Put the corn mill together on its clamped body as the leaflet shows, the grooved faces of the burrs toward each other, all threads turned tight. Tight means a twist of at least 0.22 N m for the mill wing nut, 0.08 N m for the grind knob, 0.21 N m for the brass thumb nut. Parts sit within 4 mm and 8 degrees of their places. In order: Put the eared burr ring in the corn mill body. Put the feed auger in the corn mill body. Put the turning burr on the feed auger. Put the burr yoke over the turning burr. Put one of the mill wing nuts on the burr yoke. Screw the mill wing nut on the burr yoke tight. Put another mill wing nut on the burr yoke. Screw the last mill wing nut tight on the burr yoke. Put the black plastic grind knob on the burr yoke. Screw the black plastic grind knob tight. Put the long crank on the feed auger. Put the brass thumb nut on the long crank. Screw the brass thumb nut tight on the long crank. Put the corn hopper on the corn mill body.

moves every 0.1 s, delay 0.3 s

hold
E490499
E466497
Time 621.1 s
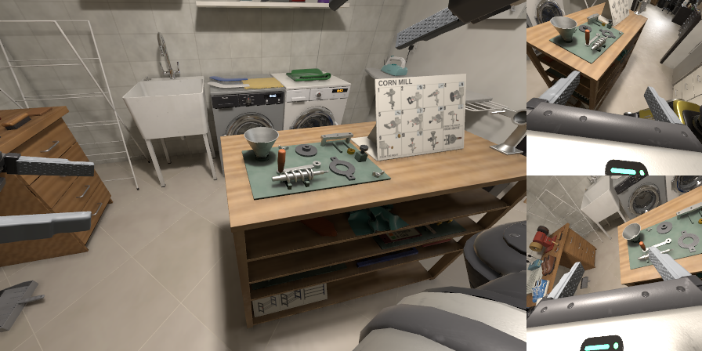C538 R528502328457547577589533530110e608521290 L439546300577542548554497416110e381564216 E468538

E439494
E424493
E432494
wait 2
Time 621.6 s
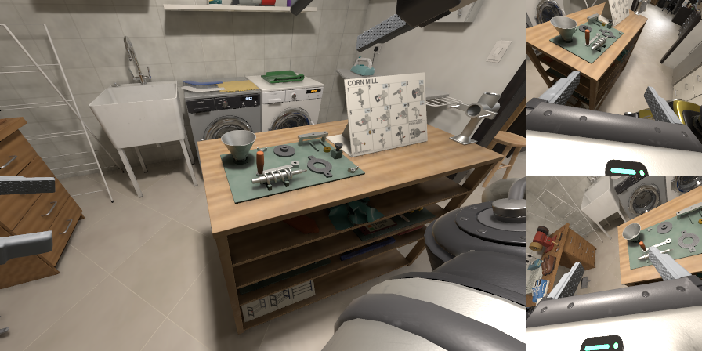C537 R508503333443547567582533547110e594522311 L427546287566542562570497428110e385564194 E457537

hold
hold
hold
hold
hold
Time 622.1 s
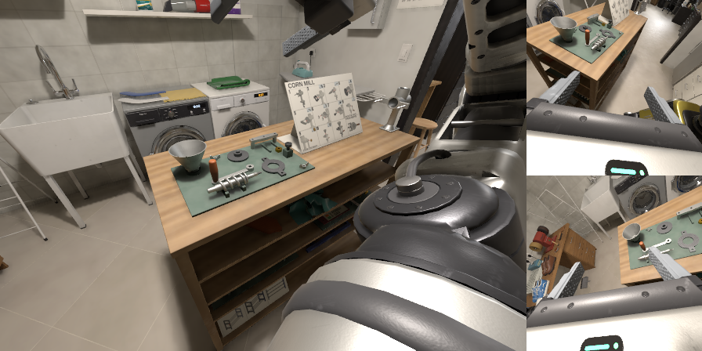C536 R493503333433547558574533558110e581522325 L419547276556542571580497440110e392565178 E448536

R500498500 L500498500
R500492500e500492500 L500492500e500492500
R500484500e499485501 L500484500e500484500
R500479500e501478499 L500478500e500479500
R500478500e501477499 L500478500e500478500
R500481500e498482503 L500481500e501480499
R500489500e497490504 L500490500e501488499
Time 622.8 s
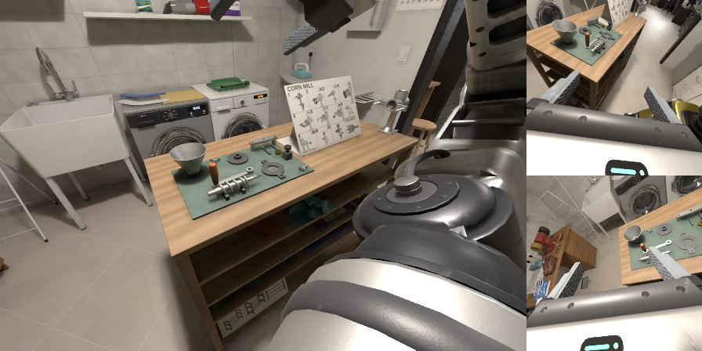C536 R493502333433547558574533558110e581521324 L419546276556542571580497440110e391564178 E448536

hold
hold
R500500500
hold
hold
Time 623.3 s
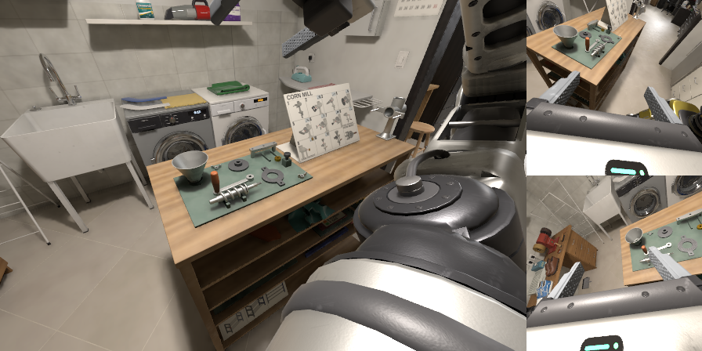C536 R493503333433547558574533558110e581522325 L419547276556542571580497440110e392565178 E448536

Re503498496
Re506496492
Re509494488
R497499497499498501500
R490498490496493504500
R480496482491486508500
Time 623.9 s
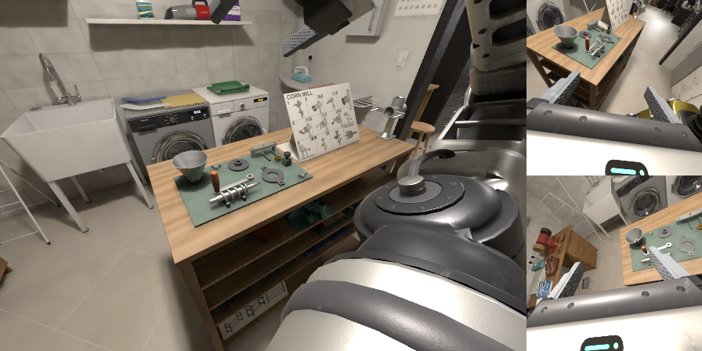C536 R493503333433547558574533558110e583521322 L419547276556542571580497440110e392565178 E448536

R471493473486478512500
R467487465483473515500
R468479461481471518500
R474471460479472520500
R481464463477473521500
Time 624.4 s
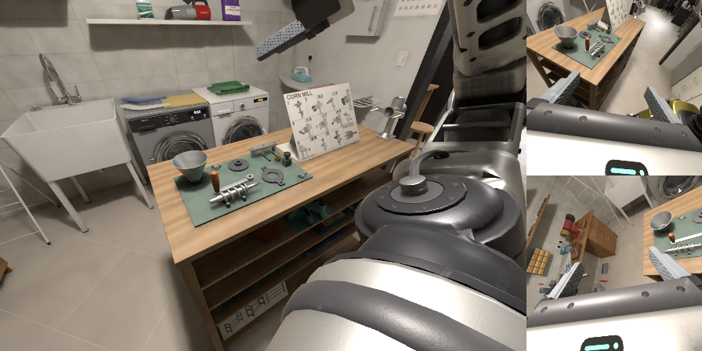C536 R481500322413542526548556568110e577526329 L419547276556542571580497440110e392565178 E448536

R488458468475475522500
R494453474474476522500
R499449481473478522500e483512512
R504447489471479522500e471518519
R507447496470479521500e461522521
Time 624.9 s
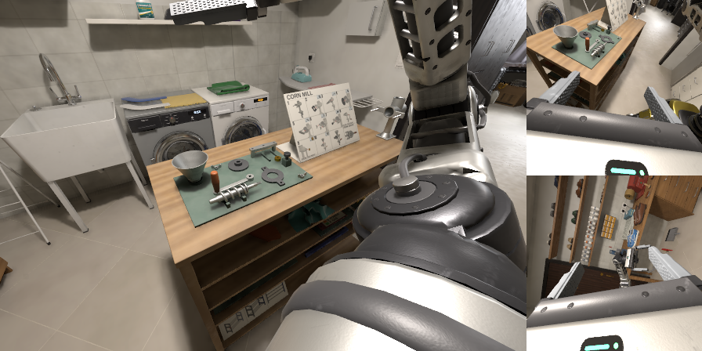C536 R472481304405505470490589545110e570532335 L419547276556542571580497440110e392565178 E448536

R509450504470479519500
R510451512469480518500
R511454522467481517500
R510458531466482516500
R507463541465484515500
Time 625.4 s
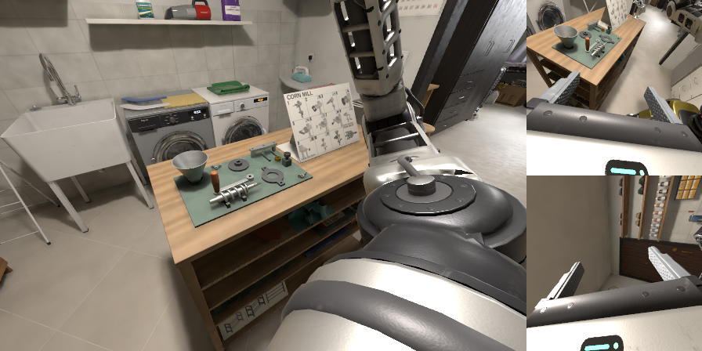C536 R476454303429450451451586484110e552542344 L419547276556542571580497440110e392565178 E448536

R506469547465484515500
R508476549467482516500
R508484551468482517500
R502494558467485515500
R494503563465489511500e460515491
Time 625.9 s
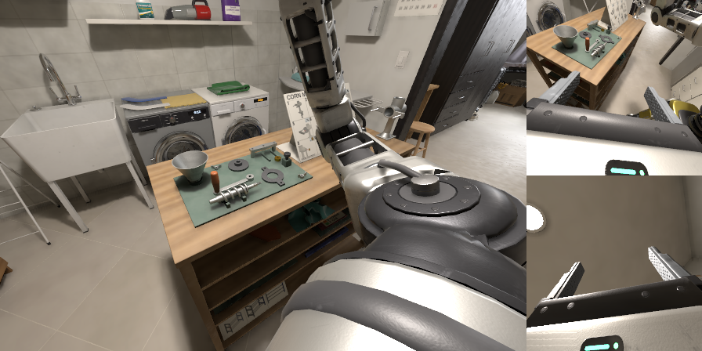C536 R481435325462410478448541425110e529550347 L419547276556542571580497440110e392565178 E448536

R485513564465494505500e478508494
R477522561466497500500e491503497
R471530556468499495500
R466537550469499490500
R463542544471499487500
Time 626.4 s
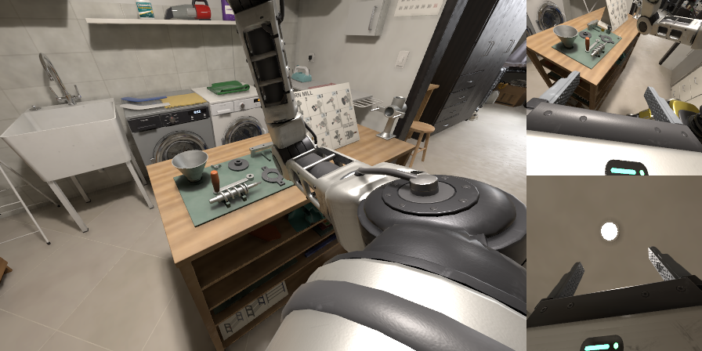C536 R476438357477408532460479411110e512557343 L419546276556542571580497440110e392565178 E448536

R462547537473499485500
R461552529474498482500e503496502
R461555522476497479500e505494503
R463557515477497477500e504494503
R464560508478495476500
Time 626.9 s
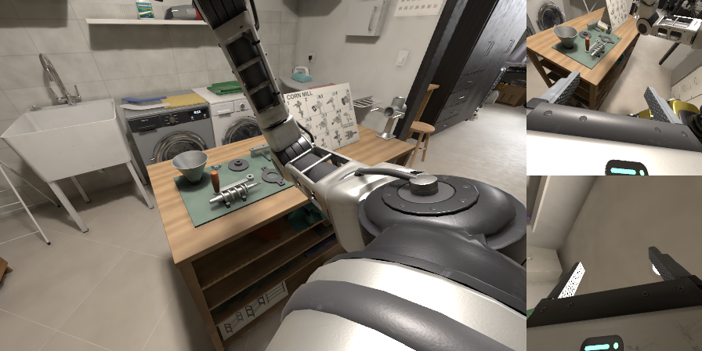C536 R456462379458444571452447430110e512557343 L419547276556542571580497440110e392565178 E448536

R465562500479493475500
R467563492481491474500
R470562485483489472500
R474561480484488472500
R478556476486487474500e495496500
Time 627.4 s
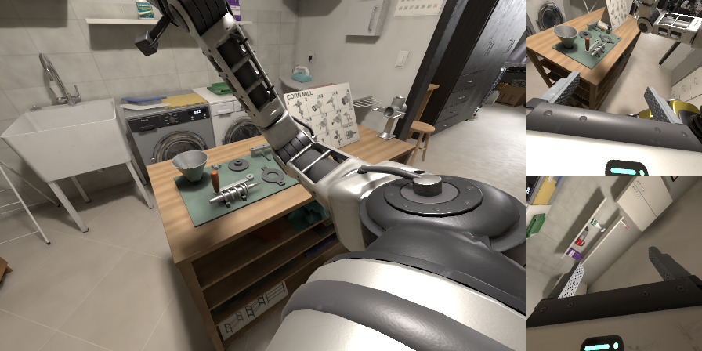C536 R437494382437498577434449445110e512555344 L419547276556542571580497440110e392565178 E448536

R483548476488487478500e499496501
R489535481491489483500e499495501
R493522487494492489500e500496501
R497510494e499499500
hold
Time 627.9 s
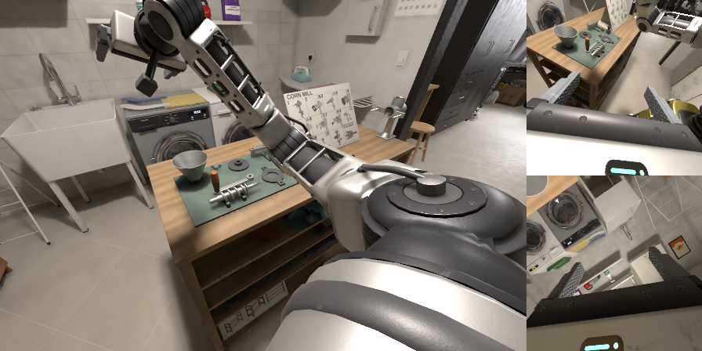C536 R427521370430543558428466439110e510553344 L419546276556542571580497440110e392565178 E448536

R500500500
hold
B500500499
B500500495
B500500490
B500500483
B500500476
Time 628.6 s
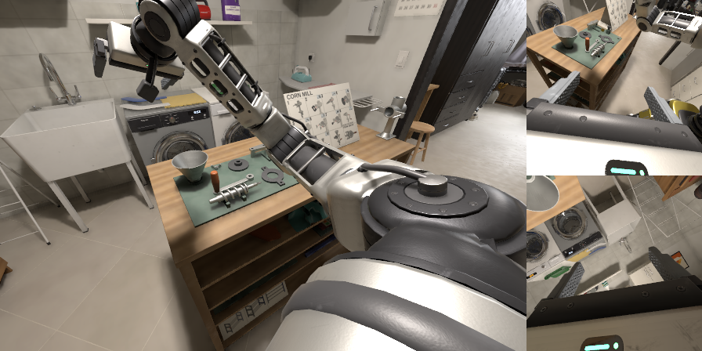C536 R426523369431547554429467438110e510553344 L419546276556542571580497440110e392565178 E448536

R501500501 B500500470
B500500464
B500500458
L501500501 B500500453
B500500448
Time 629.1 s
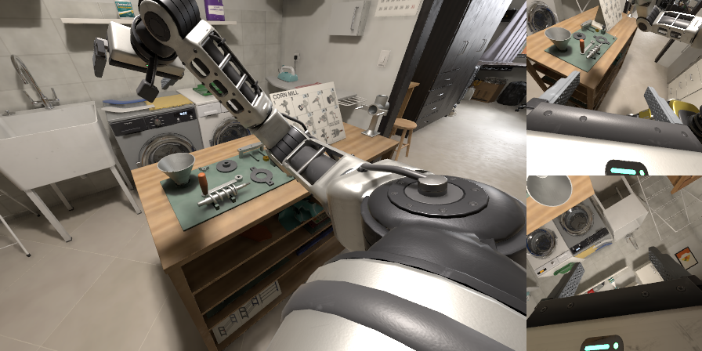C536 R426523369431547554429467438110e512553344 L419546276556542571580497440110e391565180 E448536

R501500500 B500500442
B500500437
B500500433
B500500429
R500500501 B500500426
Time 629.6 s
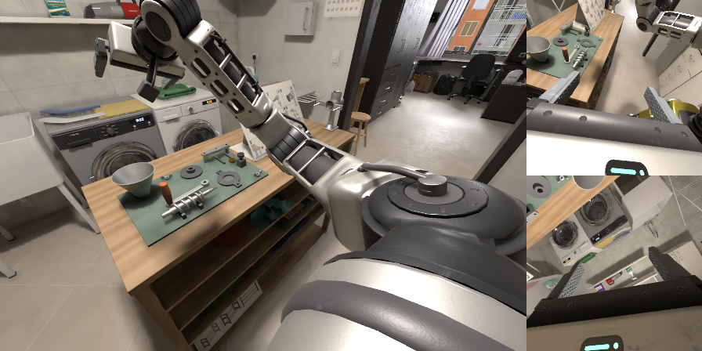C536 R426523369431547554429467438110e513553344 L419547276556542571580497439110e391565181 E448536

B500500423
B500500420
B500500417
R501500500 B500500415
B500500414
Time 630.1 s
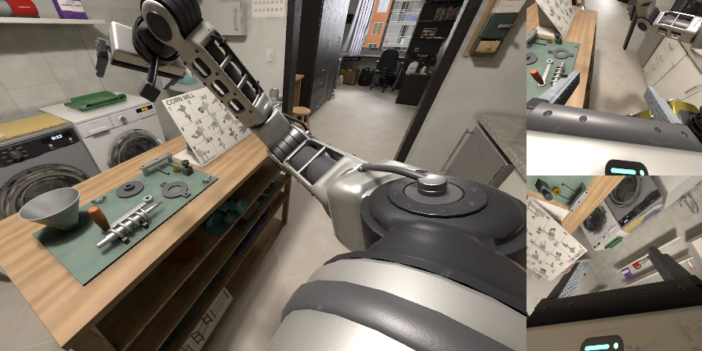C536 R426523369430547554429467438110e514553344 L419547276556542571580497439110e390565182 E448536

B500500413
B500500413
B500500413
B500500413
B500500414
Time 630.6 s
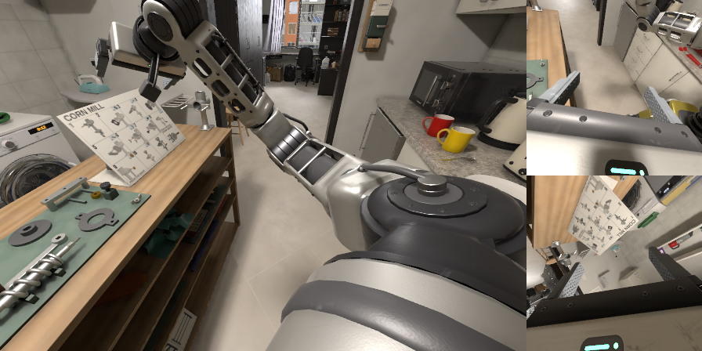C536 R427523369430547554429467438110e514553344 L419547276556542571580497439110e390565182 E448536

B500500416
B500500418
B500500421
B500500424
B500500427
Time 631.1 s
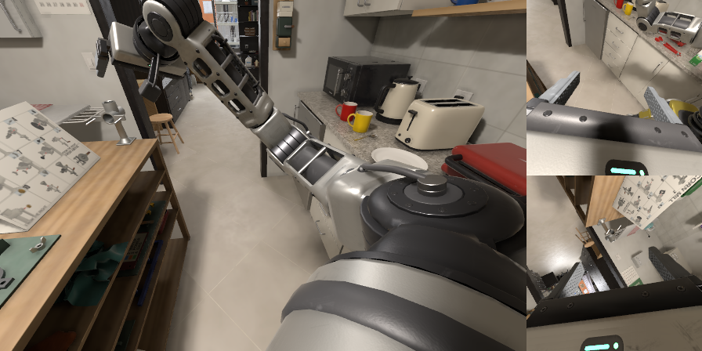C536 R426523369430547554429467438110e514553344 L419547276556542571580497439110e390565181 E448536

B500500430
B500500434
R499500499 B500500439
B500500444
B500500449
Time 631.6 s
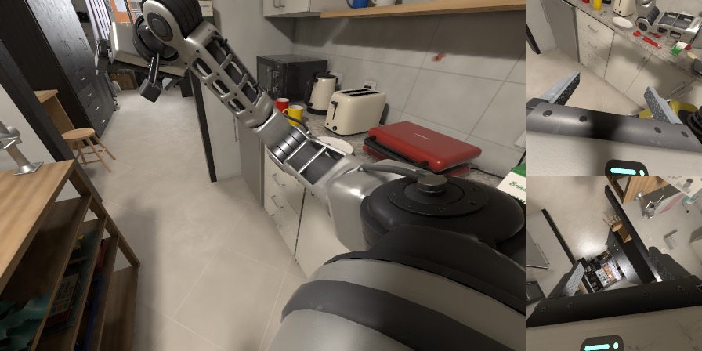C536 R426523369430547554429467438110e513553344 L419547276556542571580497439110e391565181 E448536

B500500455
B500500461
B500500466
R499500500 B500500472
R499500500 B500500478
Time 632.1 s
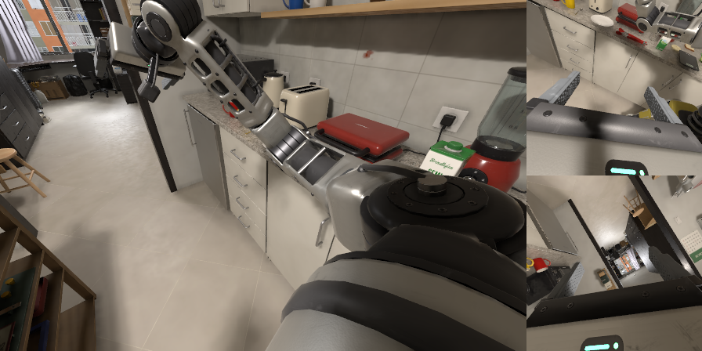C536 R426523369430547554429467438110e512553344 L419546276556542571580497439110e391565180 E448536

L499500499 B500500485
R499500499 B500500491
B501500497
B505500500
B511500501
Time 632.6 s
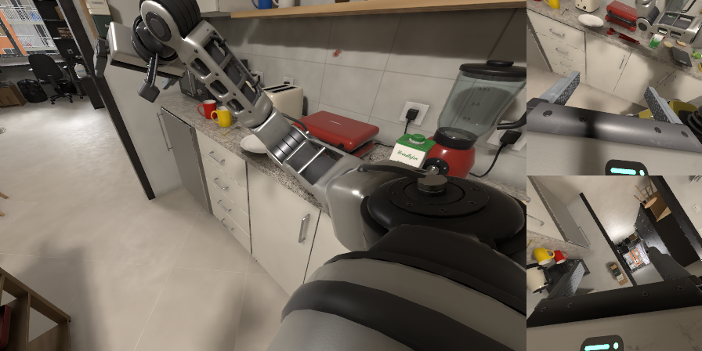C536 R426523369430547554429467438110e510553344 L419546276556542571580497439110e391565178 E448536

B518500500
B525500500
B532500500
B538500500
B544500500
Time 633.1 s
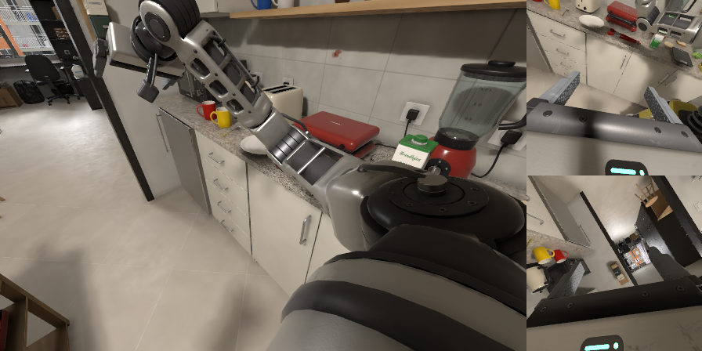C536 R426523369430547554429467438110e508553345 L419546276556542572580497440110e390565179 E448536

B549500500
B554500500
B558500501
B562500501
R499500500 B566500500
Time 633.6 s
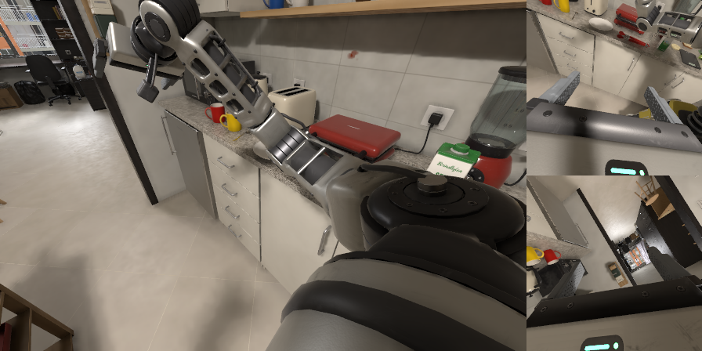C536 R426523369430547554429467438110e507553346 L419546276556542572580497440110e389565180 E448536

B569500500
B571500500
B573500501
B574500501
B574500501
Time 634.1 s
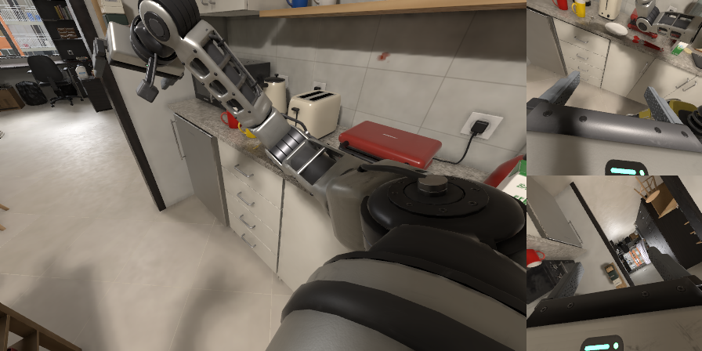C536 R426523369431547554429467438110e507553346 L419546276556542571580497440110e389565180 E448536

B574500500
B574500500
B572500500
B570500501
B567500501
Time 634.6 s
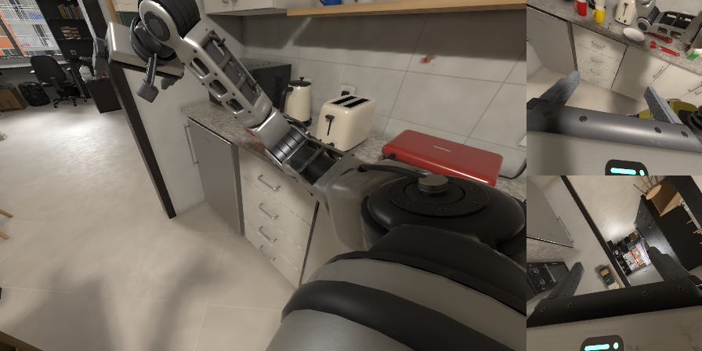C536 R426523369431547554429467438110e506553346 L419546276556542571580497440110e388565180 E448536

B564500500
B560500500
B556500500
B551500500
B546500500
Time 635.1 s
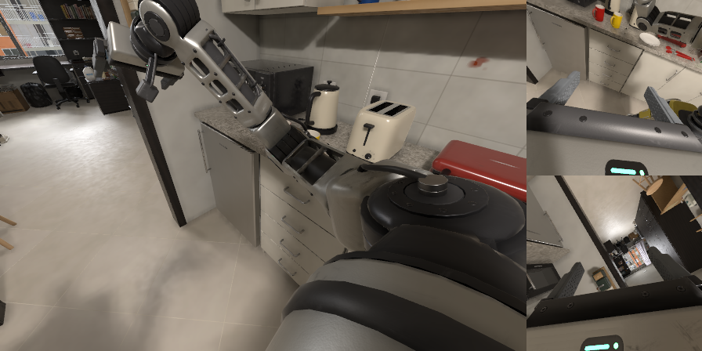C536 R426523369431547554429467438110e507553346 L419547276556542571580497439110e389565180 E448536

B540500501
B534500501
B528500500
B522500500
B515500500
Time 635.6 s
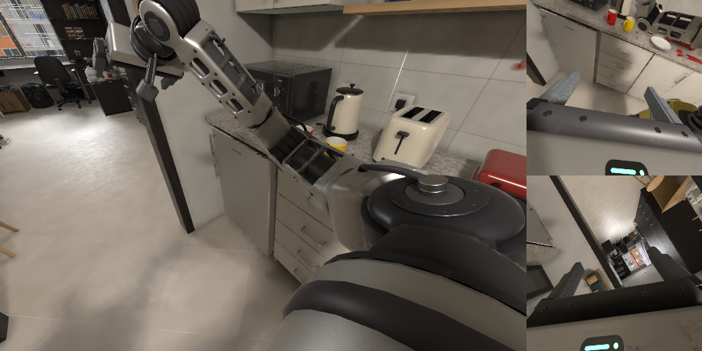C536 R426523369431547554429467438110e509553345 L419547276556542571580497439110e391565179 E448536

B507500500
B502500502
B500500509
B500500519
B500500530
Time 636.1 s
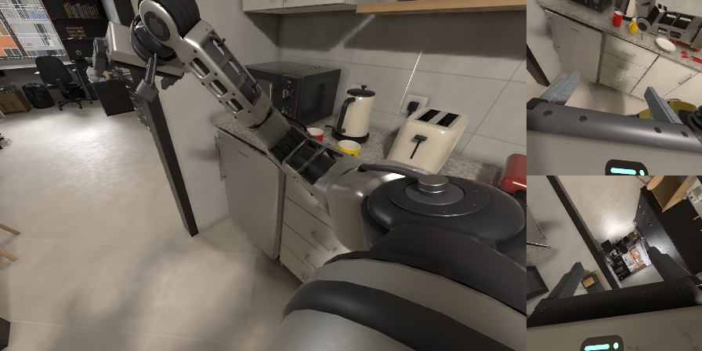C536 R426523369431547554429467438110e510553344 L419547276556542571580497439110e392565178 E448536

R499500499 L499500499 B500500540
R499500499 B500500548
B500500556
R499500500 B501500564
L500500499 B501500570
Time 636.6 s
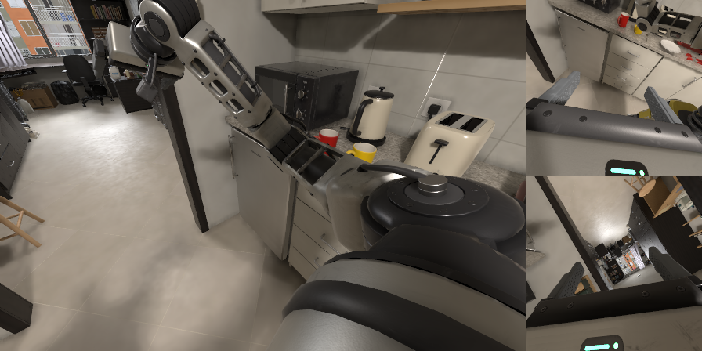C536 R426523369430547554429467438110e507553344 L419546276556542571580497440110e392565175 E448536

R499500499 B500500575
B500500578
B500500581
B500500582
B500500582
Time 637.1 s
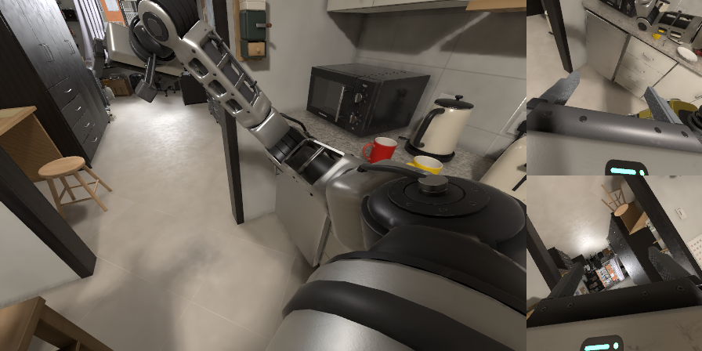C536 R425523369431547554429467438110e506553344 L419547276556542571580497440110e393565174 E448536

B500500580
L500500500 B500500577
B500500573
B500500568
B500500561
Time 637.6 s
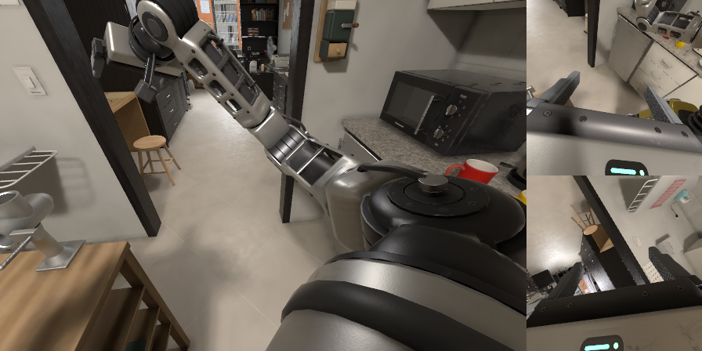C536 R425523369431547554429467438110e506553344 L419546276556542572580497440110e393565174 E448536

B500500554
B500500545
R501500501 L501500501 B500500536
B500500526
B500500516
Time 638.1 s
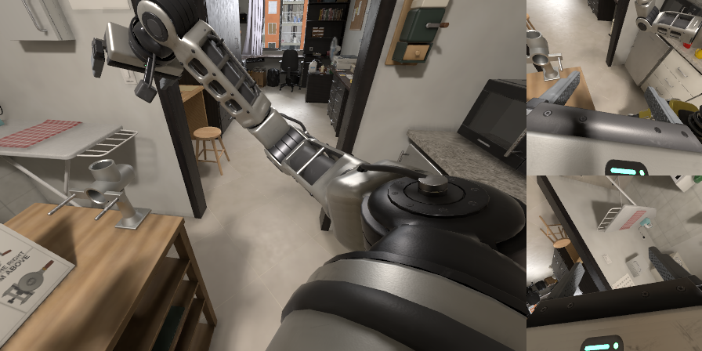C536 R425523369431547554429467438110e508553344 L419546276556542572580497440110e392565176 E448536

R502500501 L500500501
hold
hold
hold
hold
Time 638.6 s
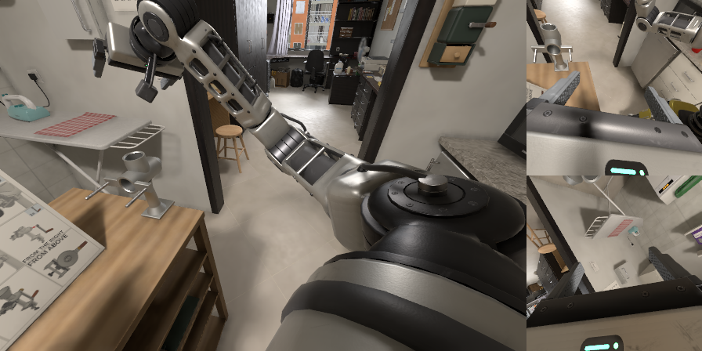C536 R426523369431547554429467438110e510553344 L419547276556542572580497440110e392565178 E448536

E502499
E517498
E545497
E579495
E611494
E634492
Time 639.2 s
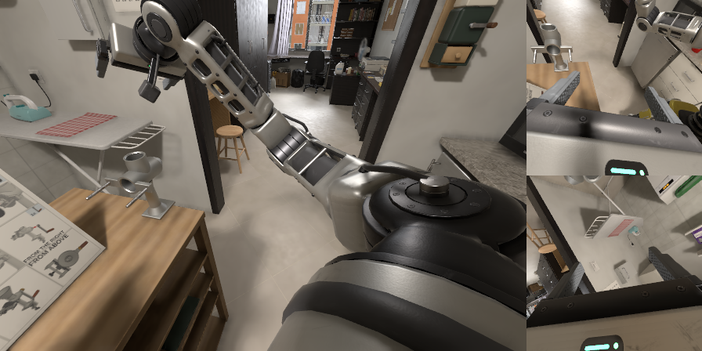C536 R431523371432547557427467440110e514553343 L420547279558542570578497437110e390565181 E450536

E646491
E646491
E634492
E610493
E576495
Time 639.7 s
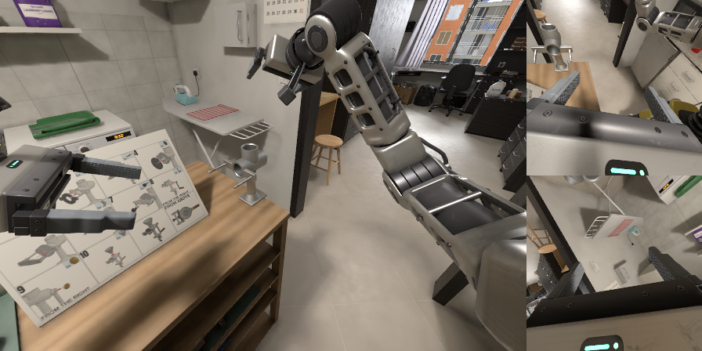C534 R526524382478547585406467494110e577554311 L464547313588542522526497403110e382566252 E486534

hold
hold
hold
hold
hold
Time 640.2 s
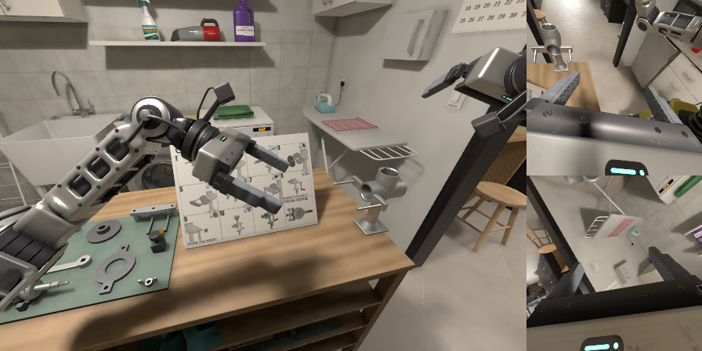C532 R594525350520547586414467538110e606554264 L507548318588542479478497402110e406566301 E513532

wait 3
L501497500498499499500
L502493499494498496500
L503487498490497493500
L503481499486496491500e497503497
L503475500481495489500e495502496
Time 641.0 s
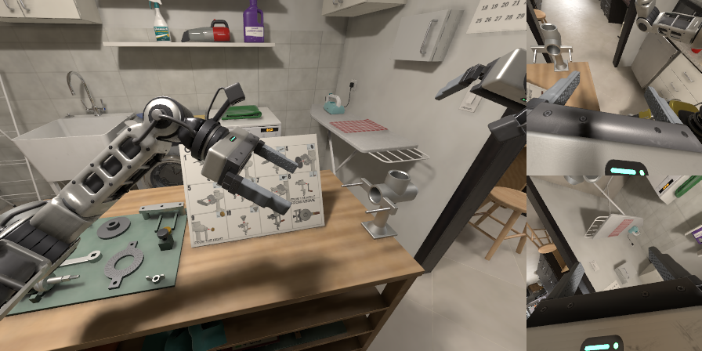C532 R595525349521547586414467539110e607554262 L508547318589541478478495402110e407567302 E514532

L501469502476494486500e496504495
L499463505471493483500e496507493
L495459509466493481500e496508492
L490455515462494480500e495508492
L483454522458495478500e495509491
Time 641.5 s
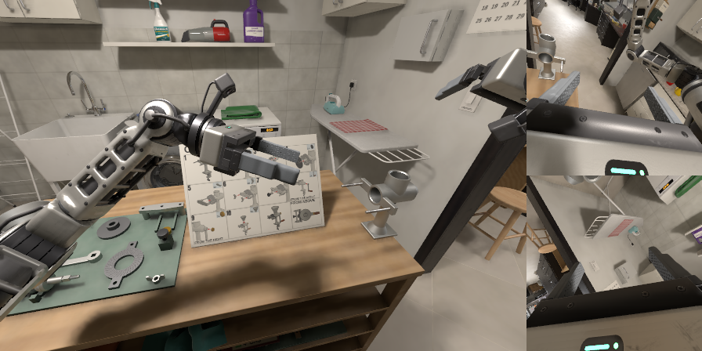C532 R595525349521547586414467539110e607554262 L509534318596514477483466407110e405569300 E514532

L476455531453496476500e494509490
L469458539450497474500
L462465546447499472500
L455475552445500470500
L450487558443501468500
